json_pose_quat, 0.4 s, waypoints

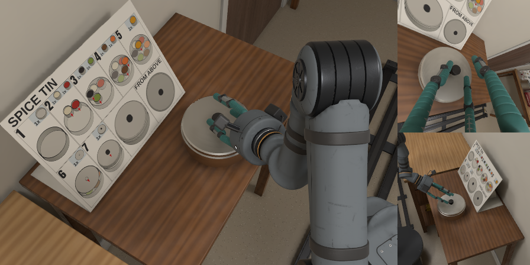R 478 -184 134, 72 -45 -53, 45 -28 85, 57. Camera 240 318 914, 27 -46 -85, -86 -52 0
{"arm": {"position": [0.478, -0.184, 0.134], "rotation": [0.423, 0.765, 0.426, 0.234], "gripper": 0.057}}

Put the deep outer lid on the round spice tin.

{"arm": {"position": [0.442, -0.161, 0.189], "rotation": [0.423, 0.764, 0.426, 0.235], "gripper": 0.080}}
